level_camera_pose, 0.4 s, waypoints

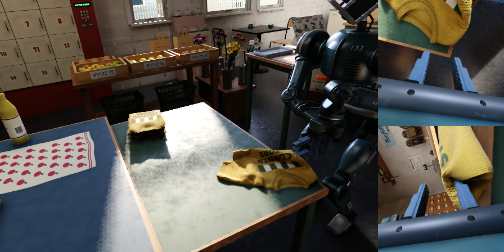R 375 560 794, -91 7 -41, 7 100 2, 46. L 395 492 678, -12 99 -6, 91 13 40, 39. Base. Camera 618, -3 47 88, 100 7 0
R594640448409507459507600502046 L599623419488599494591513540039 B500500500

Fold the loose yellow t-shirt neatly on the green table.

R594640448409507458507600502046 L602649425499600499600501507039
